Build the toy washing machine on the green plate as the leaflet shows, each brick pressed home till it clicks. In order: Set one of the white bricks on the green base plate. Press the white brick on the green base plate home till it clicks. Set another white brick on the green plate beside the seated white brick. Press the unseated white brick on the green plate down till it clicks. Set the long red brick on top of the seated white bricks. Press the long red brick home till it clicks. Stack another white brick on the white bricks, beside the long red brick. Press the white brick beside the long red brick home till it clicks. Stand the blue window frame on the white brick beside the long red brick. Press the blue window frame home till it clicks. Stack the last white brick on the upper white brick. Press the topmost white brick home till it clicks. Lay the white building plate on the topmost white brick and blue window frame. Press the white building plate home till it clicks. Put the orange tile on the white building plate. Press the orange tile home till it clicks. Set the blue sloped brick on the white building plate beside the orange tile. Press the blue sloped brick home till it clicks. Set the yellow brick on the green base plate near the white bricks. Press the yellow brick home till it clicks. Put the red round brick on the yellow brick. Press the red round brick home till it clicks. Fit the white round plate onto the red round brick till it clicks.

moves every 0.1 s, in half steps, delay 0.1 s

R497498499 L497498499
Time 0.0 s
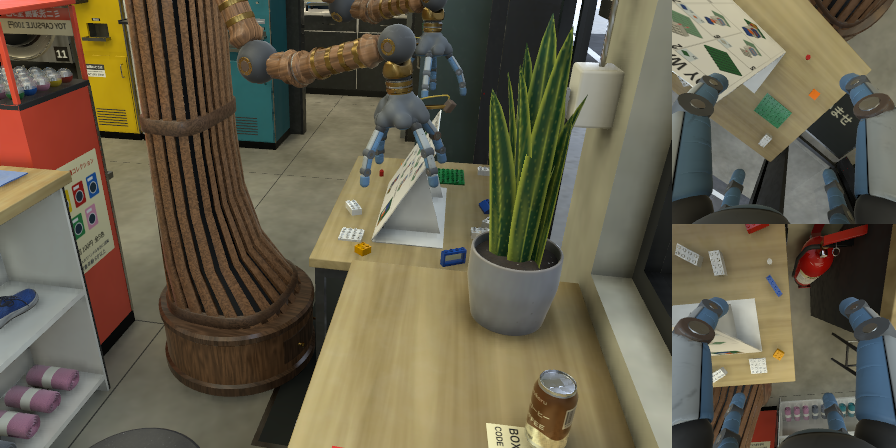C527 R541617560511599497413508451195t500390679i609500679m500609679r391500679e448568620 L576607712500599490404503526196t500610679i610500679m500390679r390500679e504551795

R489498490 L483492503
R475496475 L461482510
R455506464 L435478516
R435526458 L410484522e442528524
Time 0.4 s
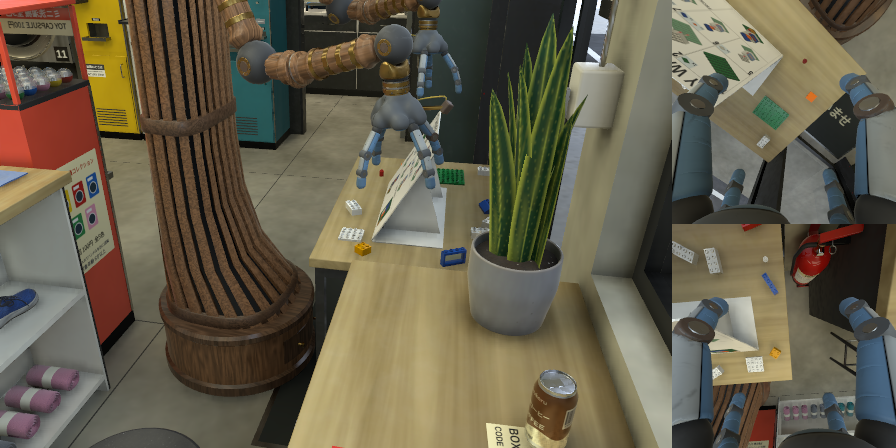C527 R538617556511599497413508451195t500390679i609500679m500609679r391500679e448568620 L570604714501599489404503526196t500610679i610500679m500390679r390500679e501552796

R418536466 L397490523e435524532
R406530485 L395494524e448506548
R403522498 L396498526e465482569
R402520508 L397500530e466478570
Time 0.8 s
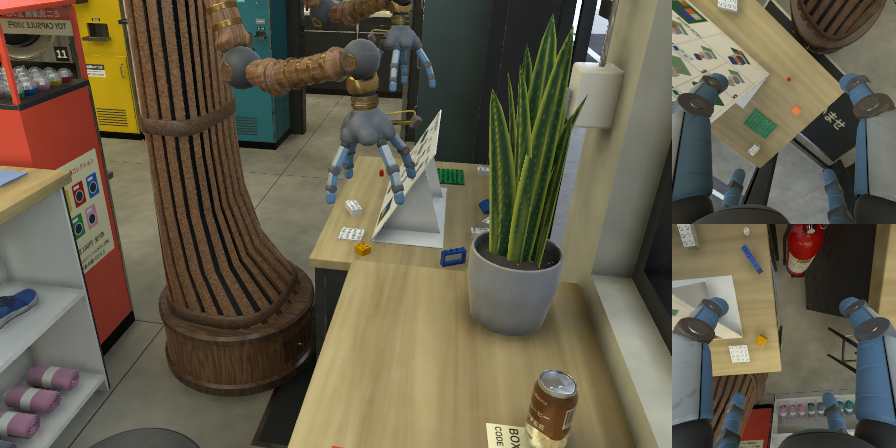C527 R519624550512599497413509451195t500390679i609500679m500609679r391500679e437572622 L548602718502599489404505526196t500610679i610500679m500390679r390500679e486557804

R400516512 L404498535e454488556
R401516514 L416496535e459486551
R400516512 L443496525e480480540
R399518510 L477500512e499486517
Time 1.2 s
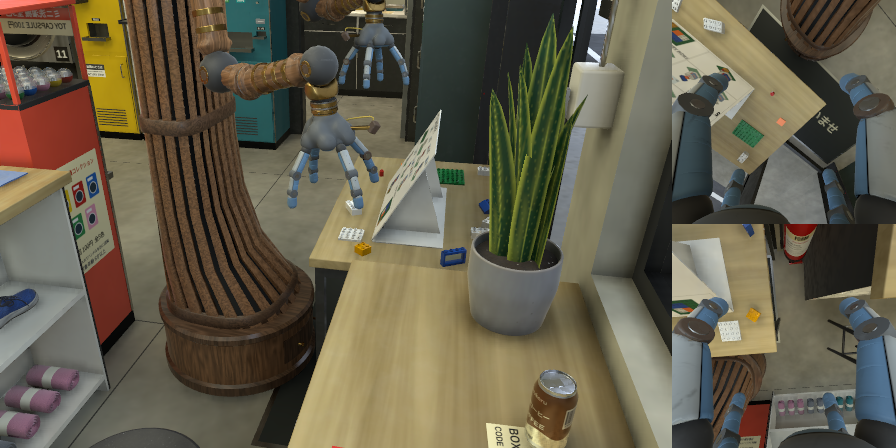C527 R497628553512599496413509451195t500390679i609500679m500609679r391500679e421577630 L529602725502599489404505526196t500610679i610500679m500390679r390500679e475553819

R409516511 Le507496500
R419514510 L499500498
R442510505
hold
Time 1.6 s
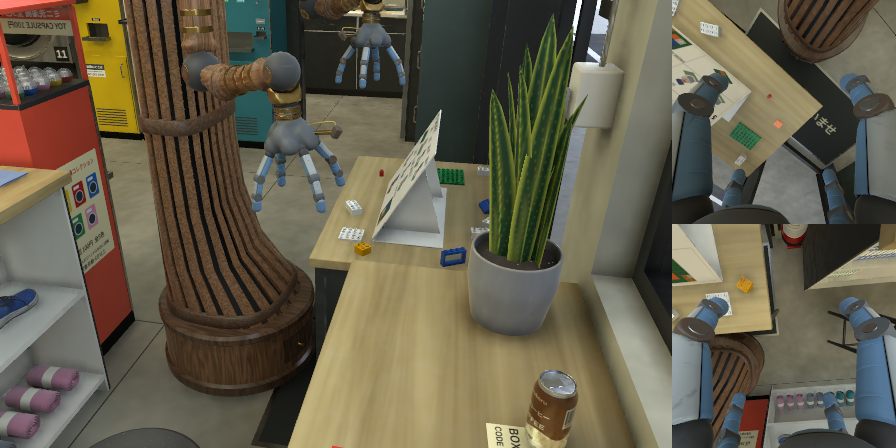C527 R477631555512599497413508451195t500390679i609500679m500609679r391500679e407578638 L528602726500599490404503526196t500610679i610500679m500390679r390500679e475552821

R496500500
hold
hold
B501498499
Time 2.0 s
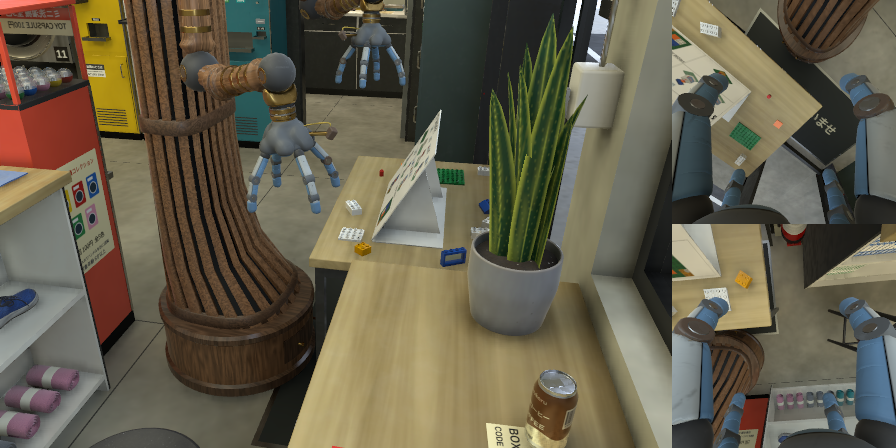C527 R476632555511599497413508451195t500390679i609500679m500609679r391500679e406578639 L528602726500599490404503526196t500610679i610500679m500390679r390500679e475552821

B503492497
B506483495
R497502495 B508474492
B511466489
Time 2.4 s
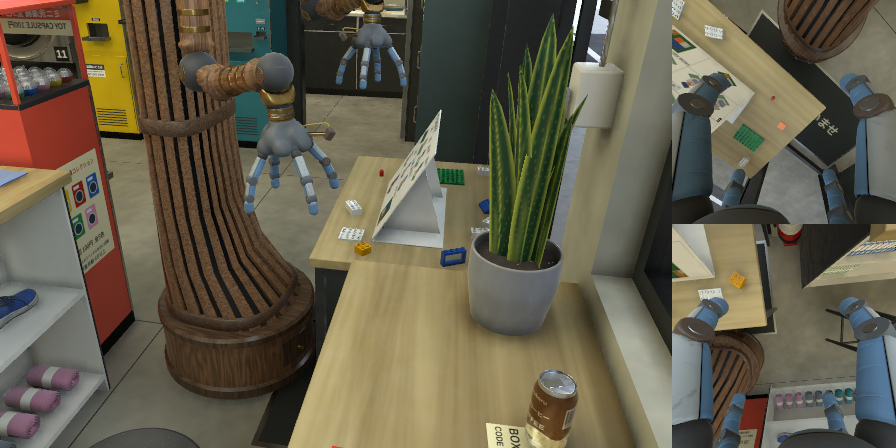C527 R475631550511599496413508452195t500390679i609500679m500609679r391500679e406578635 L528602720500599489404503527196t500610679i610500679m500390679r390500679e476552817

L497498492 B513459486
B515453485
B517448483
B518444481
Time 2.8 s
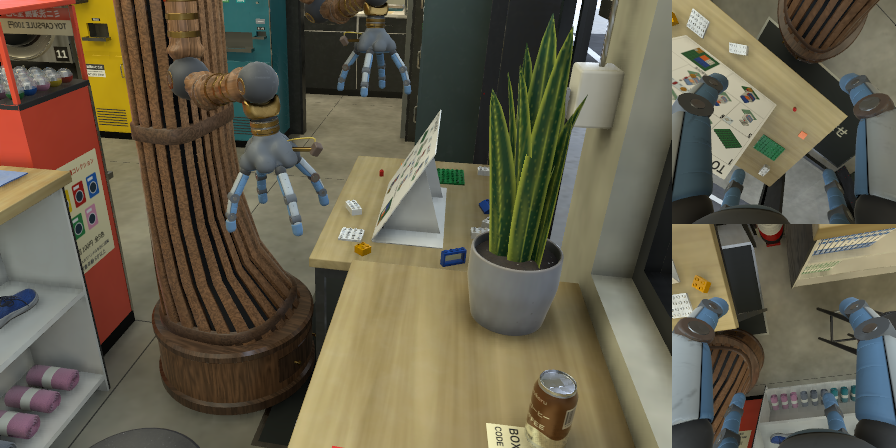C527 R468632526511599496411508456195t500390679i609500679m500609679r391500679e403578617 L529602694500599490405503531196t500610679i610500679m500390679r390500679e481552795

B519440480
B520438480
B521436479
B520435478
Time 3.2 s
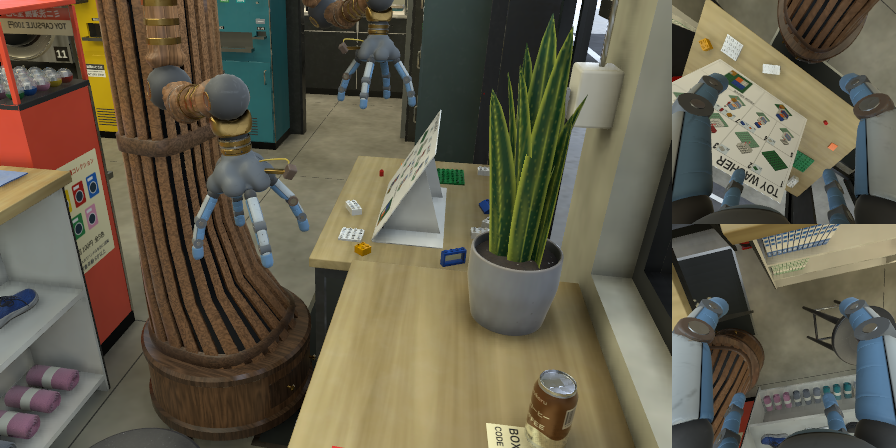C527 R457632494511599495408508461195t500390679i609500679m500609679r391500679e398578589 L529602658499599490407503537196t500610679i610500679m500390679r390500679e487552762

B520436479
B520439480
B519442480
B517446481
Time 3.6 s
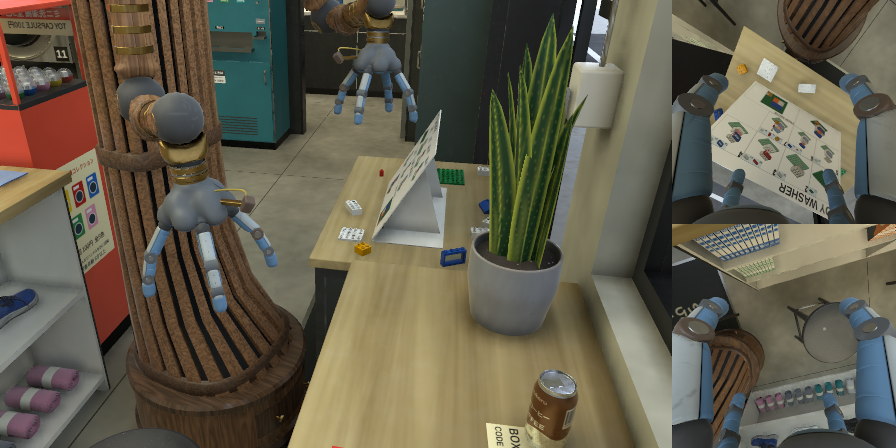C527 R444632460511599495406508468195t500390679i609500679m500609679r391500679e391578560 L526602619498599490410503543196t500610679i610500679m500390679r390500679e491552727

B516451484
B514457486
B512463488
B510470490
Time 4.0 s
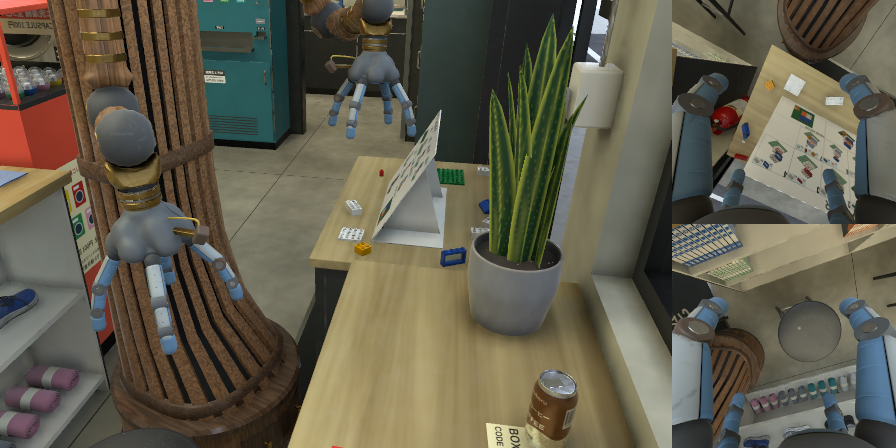C527 R432632437510599495404508472195t500390679i609500679m500609679r391500679e384578537 L522602591498599490412503548196t500610679i610500679m500390679r390500679e493552699

B507478493
B504487495
hold
hold
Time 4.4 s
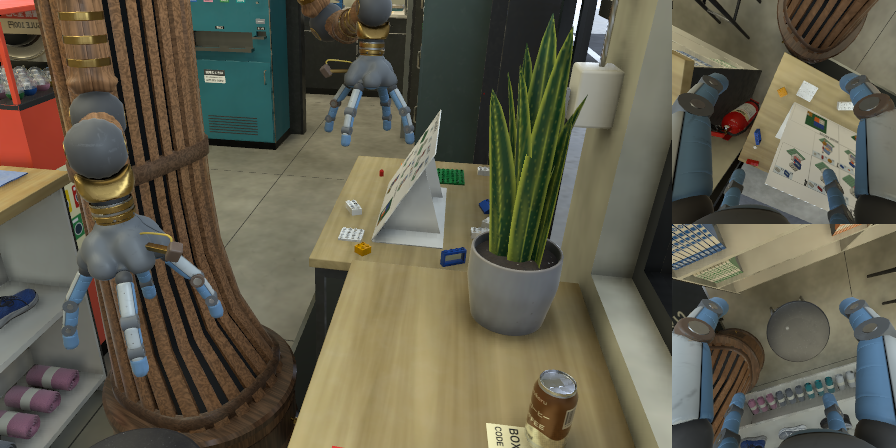C527 R427632427510599494404508474195t500390679i609500679m500609679r391500679e380578527 L520602580498600490413503550196t500610679i610500679m500390679r390500679e493552686

hold
hold
hold
hold
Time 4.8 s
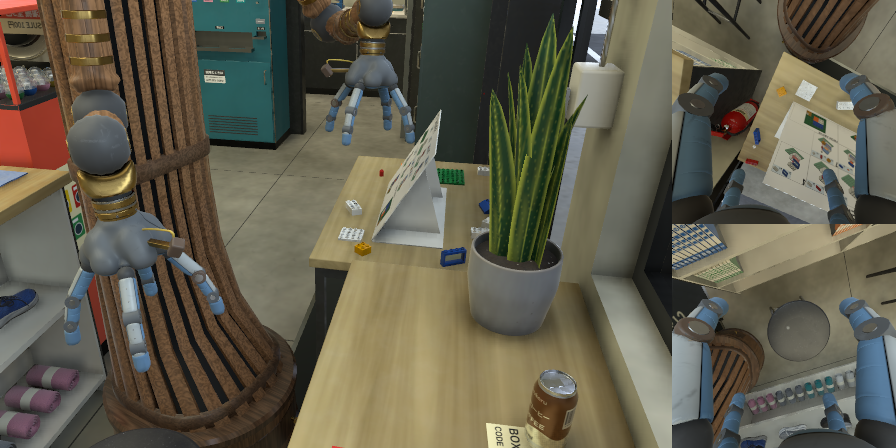C527 R427631428510599494404508474195t500390679i609500679m500609679r391500679e380578527 L520602581498599490413503549196t500610679i610500679m500390679r390500679e493552686

hold
hold
hold
hold
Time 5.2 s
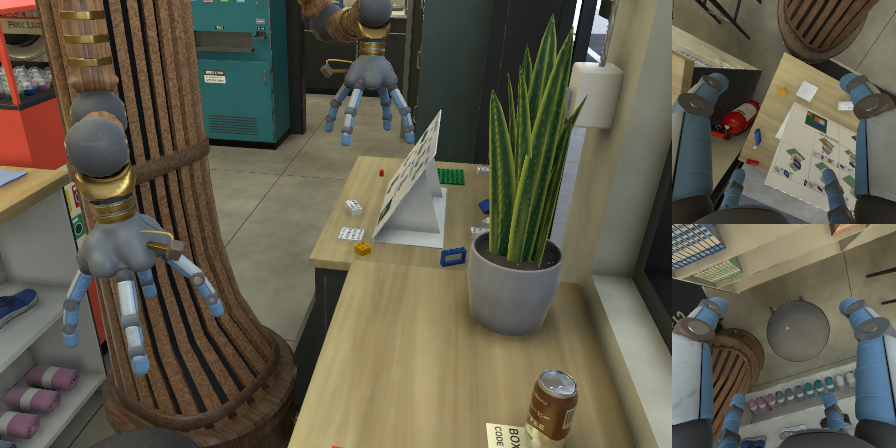C527 R427632428510599494404508474195t500390679i609500679m500609679r391500679e380578527 L520602580498599490413503549196t500610679i610500679m500390679r390500679e493552686

R499500501 L499500501
R499510501e501510499 L497508500e501510499
R497526500e501526499 L497524500e501526499
R497538500e501538499 L499540501e501538499
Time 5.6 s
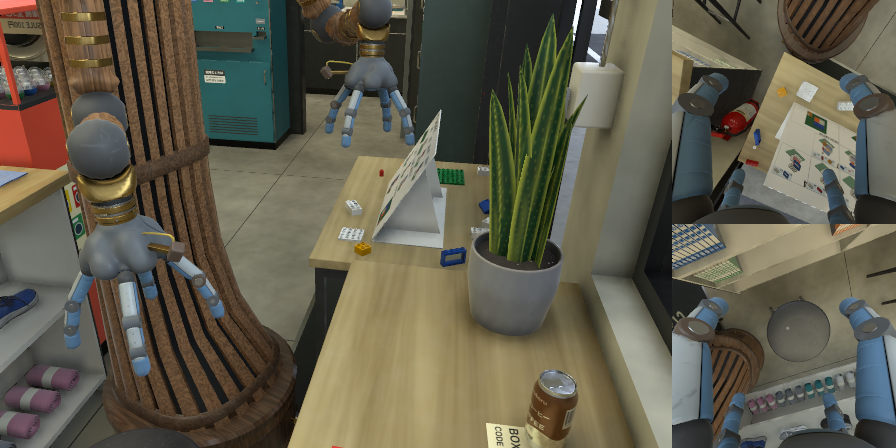C527 R427634428510599494404508474195t500390679i609500679m500609679r391500679e380579527 L520603581498599490413503549196t500610679i610500679m500390679r390500679e493552686

R500546500e501542499 L499546501e499542499
R500548500e501540499 L497546500e499542499
R497540500e501540499 L497540500e501540499
R497526500e503540497 L497528500e504540496
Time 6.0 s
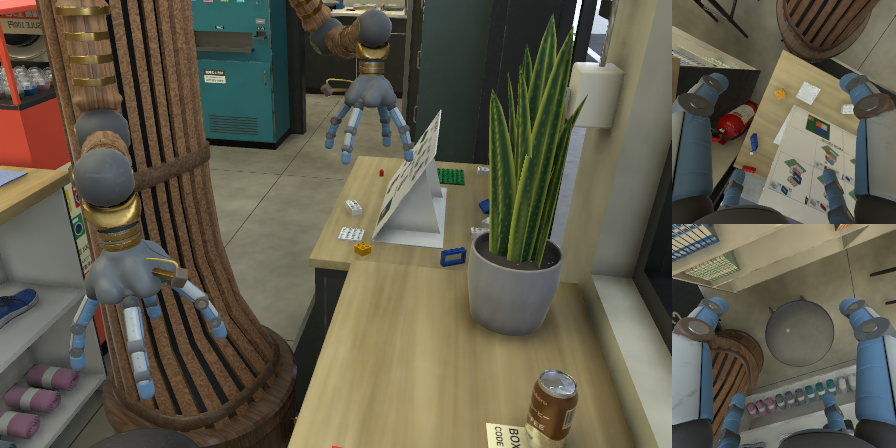C527 R427644428510599494404508474195t500390679i609500679m500609679r391500679e380588527 L520614581498599490413503549196t500610679i610500679m500390679r390500679e492561686

R499510501e503526497 Le504526496
hold
hold
hold
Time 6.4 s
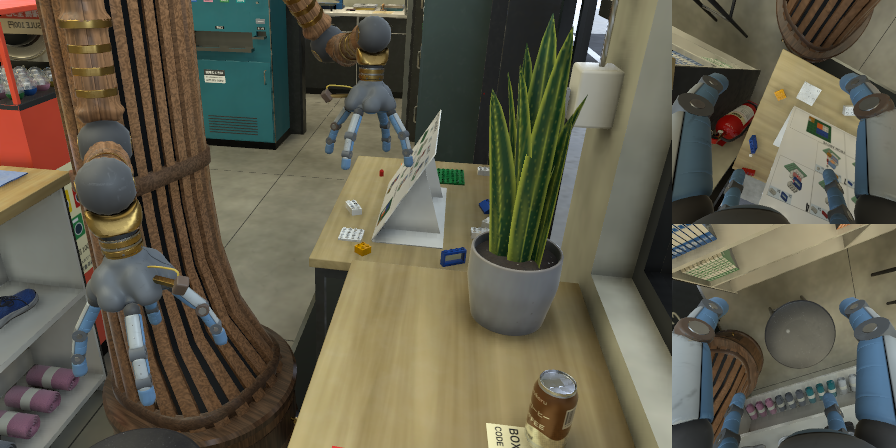C527 R427646428510599494404508474195t500390679i609500679m500609679r391500679e380593527 L520616581498599490413503549196t500610679i610500679m500390679r390500679e493567686

hold
E502500
E515499
L499500501 E540498
E571496
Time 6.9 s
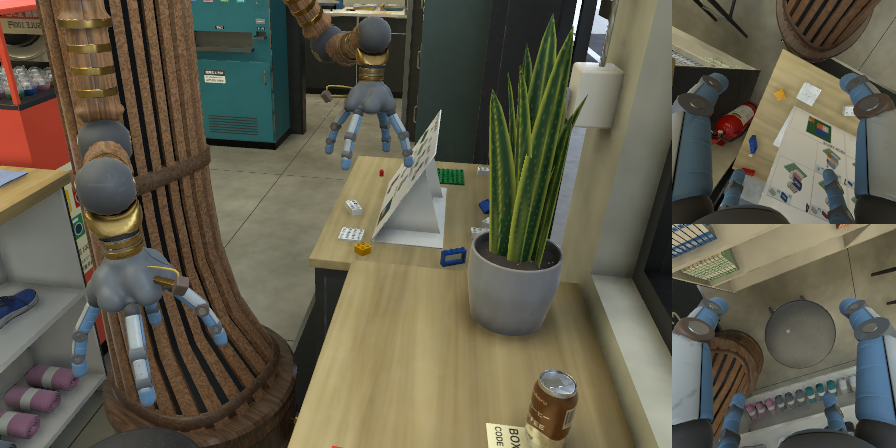C527 R427646428510599494404508474195t500390679i609500679m500609679r391500679e380593527 L520616581498599490413503549196t500610679i610500679m500390679r390500679e493567686

E602494
E627492
E644491
E650490
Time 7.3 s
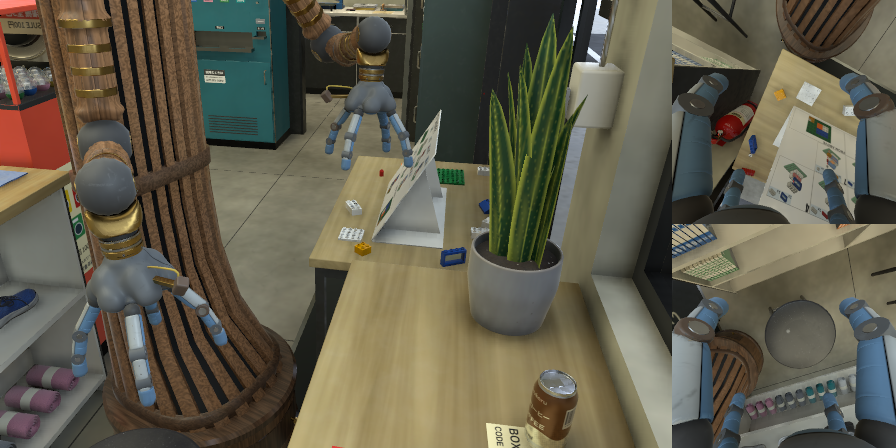C527 R427646428510599494404508474195t500390679i609500679m500609679r391500679e380593527 L520616581498599490413503549196t500610679i610500679m500390679r390500679e493567686

R498500500 E647491
E633492
E610493
E579495
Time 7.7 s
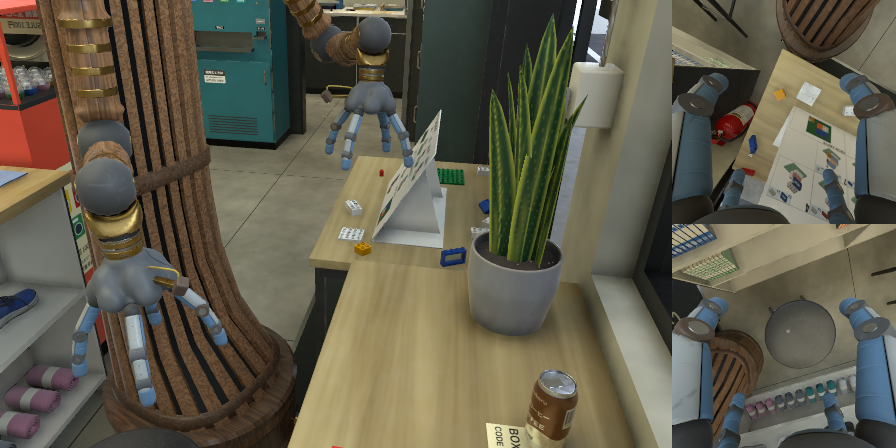C527 R427647428510599494404508474195t500390679i609500679m500609679r391500679e380593527 L520617581498599490413503549196t500610679i610500679m500390679r390500679e493567686

E545497
hold
hold
hold
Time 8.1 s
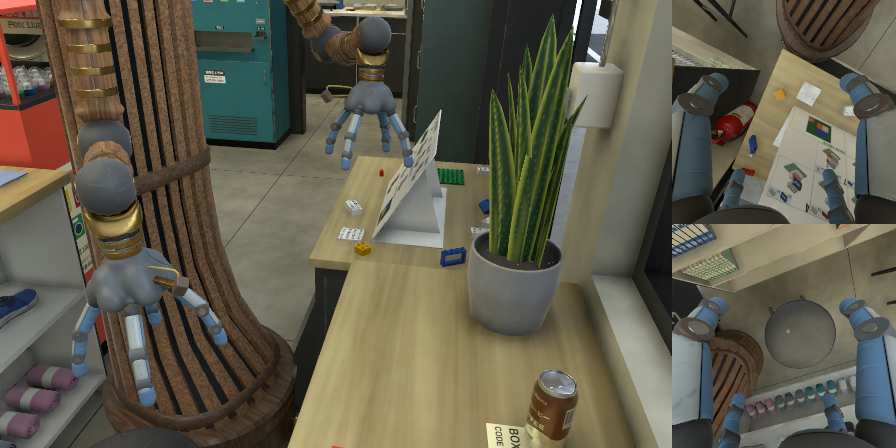C527 R427647428510599494404508474195t500390679i609500679m500609679r391500679e380593527 L520617581498599490413503549196t500610679i610500679m500390679r390500679e493567686

hold
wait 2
L497480501e525482505
L497460501e549462511
L499444502e566444513
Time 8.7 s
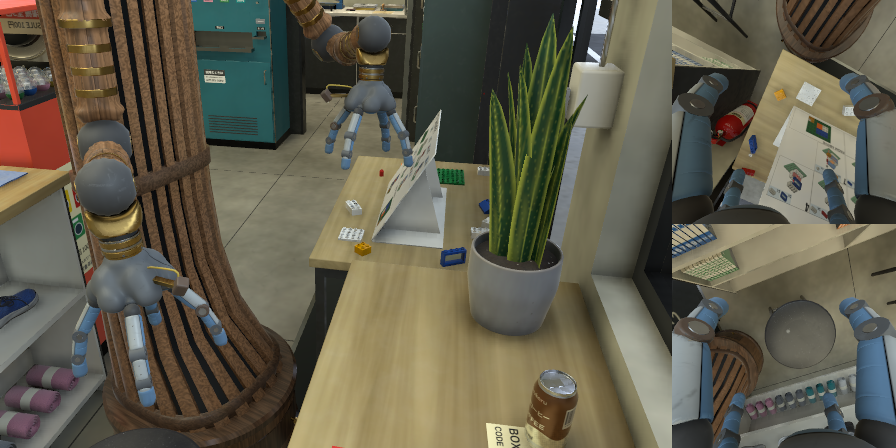C527 R427647428510599494404508474195t500390679i609500679m500609679r391500679e380593527 L520615581498599490413503549196t500610679i610500679m500390679r390500679e495565686

L500440500e570438511
L497462501e545458506
L497486501
L496498500
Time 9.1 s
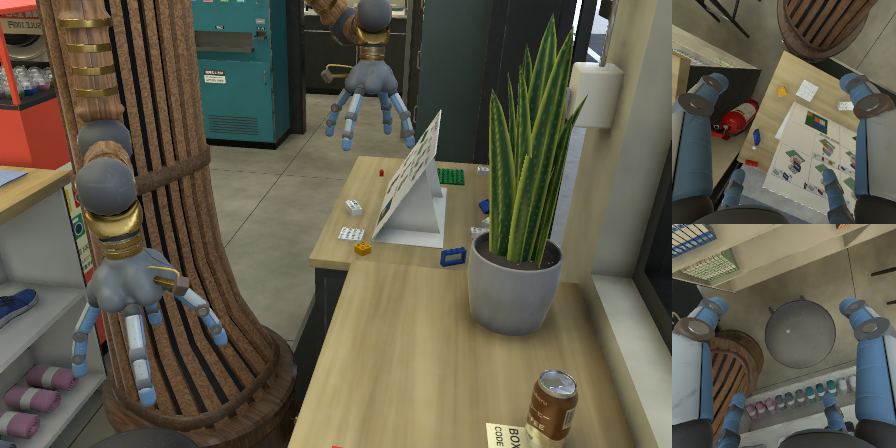C527 R427647428510599494404508474195t500390679i609500679m500609679r391500679e380593527 L520604581498599490413503549196t500610679i610500679m500390679r390500679e508554689

hold
hold
hold
hold
L496498500
